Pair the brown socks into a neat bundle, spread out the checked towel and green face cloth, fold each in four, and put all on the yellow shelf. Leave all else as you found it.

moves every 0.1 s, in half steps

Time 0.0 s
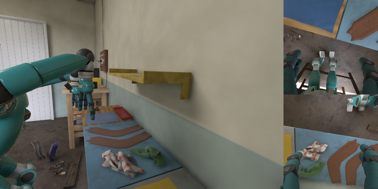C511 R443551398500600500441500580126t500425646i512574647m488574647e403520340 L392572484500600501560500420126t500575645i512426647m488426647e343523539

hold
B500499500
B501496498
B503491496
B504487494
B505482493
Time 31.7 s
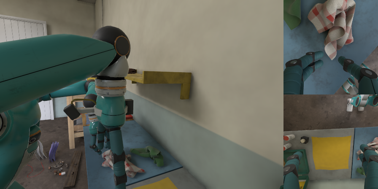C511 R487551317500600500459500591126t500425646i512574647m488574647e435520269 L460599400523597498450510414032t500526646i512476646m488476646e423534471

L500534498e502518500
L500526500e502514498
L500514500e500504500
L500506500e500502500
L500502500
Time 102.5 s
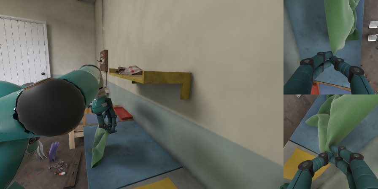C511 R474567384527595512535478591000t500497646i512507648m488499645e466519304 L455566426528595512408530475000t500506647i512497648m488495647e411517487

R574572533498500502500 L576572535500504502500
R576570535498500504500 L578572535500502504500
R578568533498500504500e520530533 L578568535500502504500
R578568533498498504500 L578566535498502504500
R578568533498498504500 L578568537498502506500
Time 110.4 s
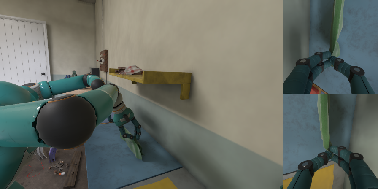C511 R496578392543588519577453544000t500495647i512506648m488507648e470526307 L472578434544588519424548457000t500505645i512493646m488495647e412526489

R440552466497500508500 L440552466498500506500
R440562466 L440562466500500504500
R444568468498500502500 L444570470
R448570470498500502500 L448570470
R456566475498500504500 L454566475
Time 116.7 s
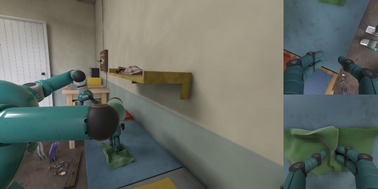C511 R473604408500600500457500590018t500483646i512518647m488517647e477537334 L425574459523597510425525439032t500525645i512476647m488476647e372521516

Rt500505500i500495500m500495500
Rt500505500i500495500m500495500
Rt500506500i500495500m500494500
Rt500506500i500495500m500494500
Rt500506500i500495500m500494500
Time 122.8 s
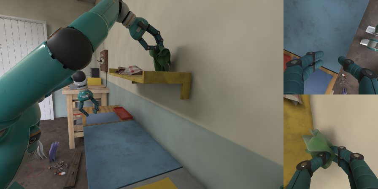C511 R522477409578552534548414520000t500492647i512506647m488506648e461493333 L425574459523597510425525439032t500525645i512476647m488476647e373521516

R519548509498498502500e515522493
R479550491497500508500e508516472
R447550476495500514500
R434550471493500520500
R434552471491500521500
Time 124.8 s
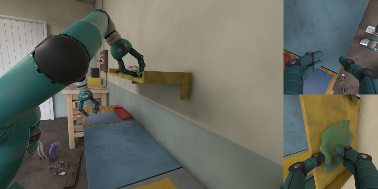C511 R498505399560576527569435530023t500481645i512522647m488521647e463499320 L425574459523597510425525439036t500527645i512474647m488474647e373522516

R498490500t500485500i500510500m500512500
R498488500t500488501m500505500
R496484498t500490501m500501500
R494480498502498498500 L500494500
R494478502500496498500t500500501 L500484502502498496500
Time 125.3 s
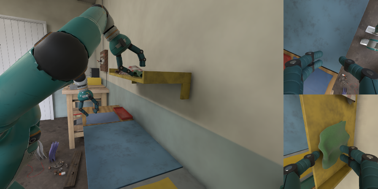C511 R497500398560575527569434531045t500466645i512528647m488528647e462498320 L425573459524597510425525439036t500527645i512474647m488474647e373521516

R490476505494492500500t500504500 L500456506503496490500
R485476511488486501500 L497424510503496486500
R483478517482480501500t500503500 L493398514505494482500
R483478519480476501500 L495382514507492478500e470454492
R481478521478474501500 L497380514505492478500e471456490
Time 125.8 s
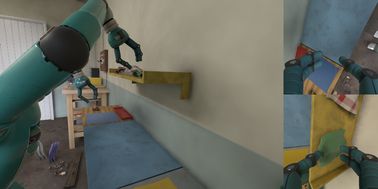C511 R493494402555579526562440550041t500470646i512528647m488528647e461494327 L424548462538591516434539436036t500527645i512474647m488474647e366513515

R478480525478472501500 L499380514503494480500e479462489
R473486538476466500500 L505388516499494484500e487472491
R469490548474460500500 L513394519493494485500e493478491
R466498558470454500500 L519400519487494489500e497482492
R464498564470450500500 L523400520483494489500
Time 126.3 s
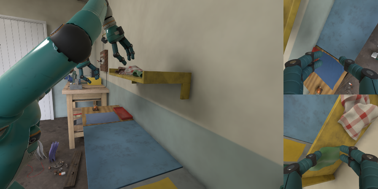C511 R484492414545586524538458582040t500471646i512528647m488528647e457489341 L427519466549586513443543430036t500527645i512474647m488474647e363506513

R463498566470448500500 L525404520483494491500
R461498568470448500500 L527404520483494491500
R463502568470448500500 L537408519482494495500
R467508570472448500500 L551416521480494501500
R477516567478452499500e465496568 L565432520479496511500
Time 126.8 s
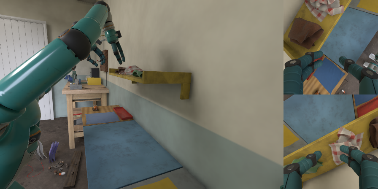C511 R475493432534592519493482598040t500471646i512528647m488528647e449486362 L437494472551586500448531420036t500527645i512474647m488474647e370500508

R482520563484458499500 L577448521481496519500e560458446
R486518553488464499500 L575458517483496519500e550454439
R489516543492470497500 L561466514485496513500e546460441
R492510532494478496500 L543478511489496509500e535472452
R495504516498490498500 L522490505
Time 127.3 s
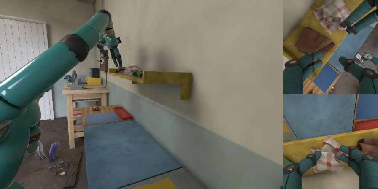C511 R472497444530593519466492594040t500471646i512528647m488528647e442487375 L453485476539591488448511415036t500527645i512474647m488474647e384490493

hold
hold
hold
R506510502500500502500
R510522505498500504500
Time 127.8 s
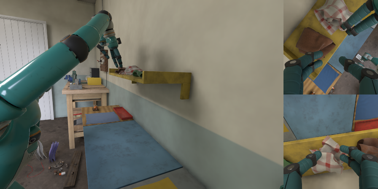C511 R472498445529594520466491594040t500471646i512528647m488528647e443488375 L453485476539591489448512415036t500527645i512474647m488474647e384489492

R512532507496500506500
R512536507496500506500
R510532505
R504524502498500502500
R500516500
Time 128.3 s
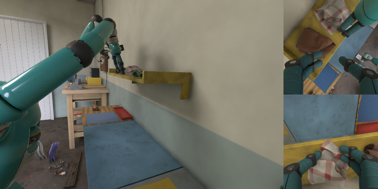C511 R474506446526595517466493594040t500471646i512528647m488528647e446492376 L453485476539591489448512415036t500527645i512474647m488474647e384489492

R500510500
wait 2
Rt500504500i500496500m500496500
R500506502t500505500i500495500m500495500
Rm500495500
Rt500505500i500495500m500495500
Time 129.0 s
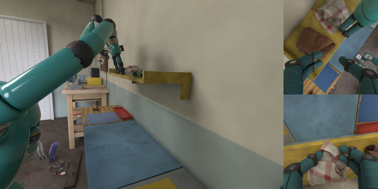C511 R474506446526595517466493594034t500474645i512527647m488524647e447492375 L453485476539591489448512415036t500527645i512474647m488474647e384489492

Rt500505500i500495500m500495500
Rt500505500i500495500m500495500
Rt500505500i500495500m500495500
Rt500505500i500494500m500495500
R502506498t500505500m500495500
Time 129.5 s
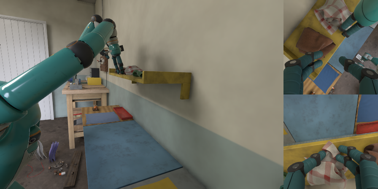C511 R474506446526595517466492594023t500481645i512525647m488518647e447492375 L453485476539591489448512415036t500527645i512474647m488474647e384489492

Rt500505500i500499500m500495500
Rt500505500m500495500
Rt500505500m500495500
R502506498498500500500t500505500m500494500
Rt500505500i500499500m500494500
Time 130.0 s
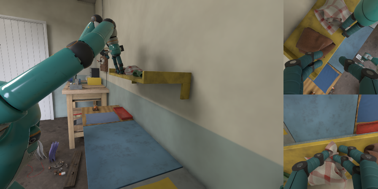C511 R474506446525595517466492594013t500488646i512526647m488511647e447492375 L453485476539591489448512415036t500527645i512474647m488474647e384489492

Rt500505500m500494500
Rt500505500m500494500
Rt500505500i500499500m500494499
Rt500506500m500493499
Rt500504499m500496499
Rt500506497i500495499m500492497
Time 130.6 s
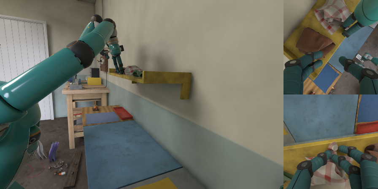C511 R474506446525595517466492594005t500494647i512526647m488507649e447492375 L453485475539591489448512415036t500527645i512474647m488474647e384489492

Rt500511494i500491498m500487494
Rt500515492i500488497m500485493
hold
hold
L500500500
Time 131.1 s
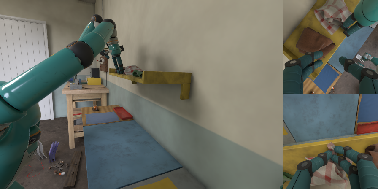C511 R474506446526595517466493594000t500495645i512515644m488507648e447492375 L453485476539591489448512415036t500527645i512474647m488474647e384489492

hold
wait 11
R500496500
R498488498
R497478492500498500500t500512494i500500501m500486494
R493470482500494498500t500508497i500504502m500489496
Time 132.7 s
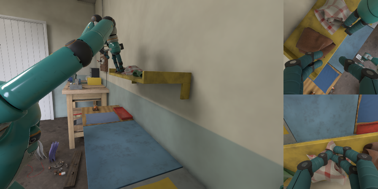C511 R473503444525595517465493593000t500496645i512515644m488507648e446491376 L453485476539591489448512415036t500527645i512474647m488474647e384489492

R490474465501486492500t500506497m500490496
R487482451503480490500t500507497
R488488443503478490500m500489496e539494422
R488490445501478488500
R489492457501480490500t500509496i500499499m500487495
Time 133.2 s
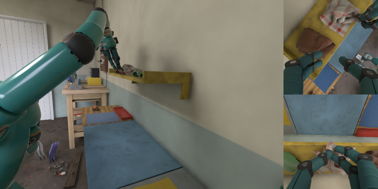C511 R470499431532592524448496585000t500496646i512518646m488507649e453489359 L453485475539591489448512415036t500527645i512474647m488474647e384489492

R492496469500486494500t500507497i500501500m500489496
R497498484
hold
hold
hold
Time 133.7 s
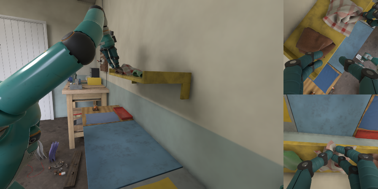C511 R470498429532591525444497583000t500496646i512519646m488507649e455490354 L453485476539591489448512415036t500527645i512474647m488474647e384489492

hold
hold
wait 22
R498500500 L495506492507504492500
R496500498 L489514481515510483500
R492502495 L482522473524514472500
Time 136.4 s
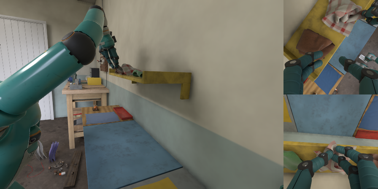C511 R469498428532591525444497583000t500497645i512519646m488508649e455490354 L452486474544589492446520418036t500527645i512474647m488474647e381491496

R491504491 L476528464531518464500
R489504491 L475536454537520462500
R489504491 L480542446543518463500
R489504489 L488550437549516463500
R489502489 L495554427552514465500
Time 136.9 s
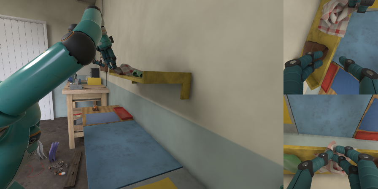C511 R466499426532591525444497583000t500497645i512519646m488508649e456490352 L448496462572568513449565443036t500527645i512474647m488474647e371497506

R491502491 L503554424554508472500
R492502493 L509550424556504478500
R496502496 L512540437547500485500e556468448
L513526455535498492500
L508514474520498497500
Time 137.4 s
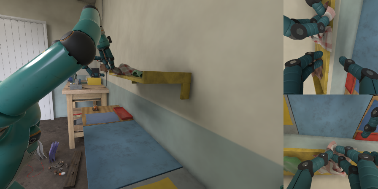C511 R465500425532591525444497583000t500497645i512519646m488508649e457490351 L450507445583542535463591480036t500527645i512474647m488474647e382491495

L503506490
L500500500502500500500
hold
L500500500
L506504500500504498500
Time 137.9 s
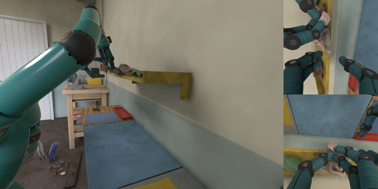C511 R465500425532591525444497583000t500497645i512519646m488508649e457490351 L451507443583541537463591484036t500527645i512474647m488474647e384490494

L516506503500508494500
L528510508503514490500
L538514509505520488500
L538514509505518490500
L532510508503512492500
